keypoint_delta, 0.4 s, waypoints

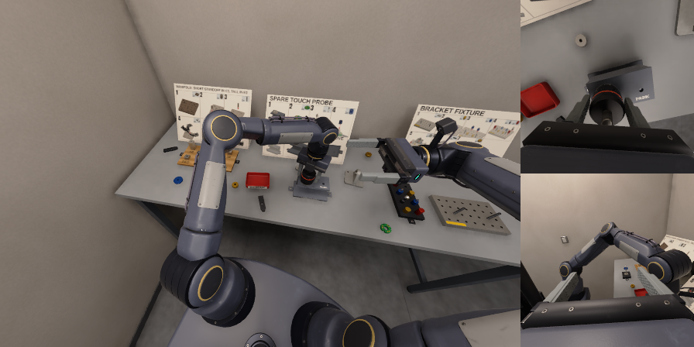R 240 306 299, -99 7 9, 9 5 99, 110. L 195 556 445, 0 100 0, 86 0 -51, 62. Base. Camera 666, 0 77 64, 100 0 0

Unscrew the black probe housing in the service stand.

R500500500500500500500500500 L500500500469500495529500505
